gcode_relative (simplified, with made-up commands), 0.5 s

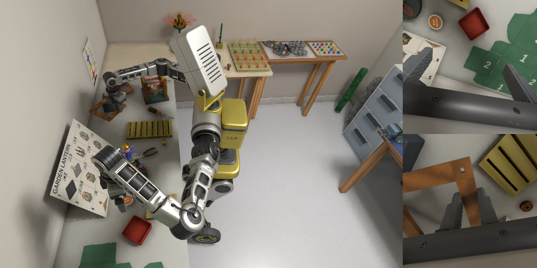R 550 -229 932, 0 0 -100, -90 43 0, 24. L 335 396 1139, 0 0 -100, -33 94 0, 110. Base. Camera 87 781 1925, -2 -65 -76, -100 -4 5

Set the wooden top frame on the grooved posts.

T1 G91 G1 X-15.9 Y-38.3 Z41.8 A0.0 B-0.1 C-21.0 S14.6
